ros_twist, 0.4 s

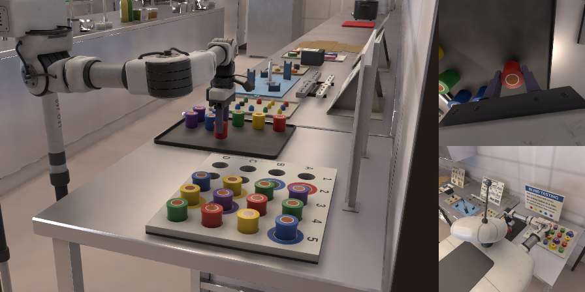R 595 301 48, 0 0 -100, 2 -100 0, 41. Base. Camera 1018 -999 487, -29 89 -34, 95 32 2

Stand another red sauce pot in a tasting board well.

twist: {linear: {x: 0.063, y: -0.062, z: 0.125}, angular: {x: 0.00, y: 0.00, z: 0.00}}
gripper: {position: 0.032}
cmd_vel: {linear: {x: 0.000, y: 0.000}, angular: {z: 0.000}}
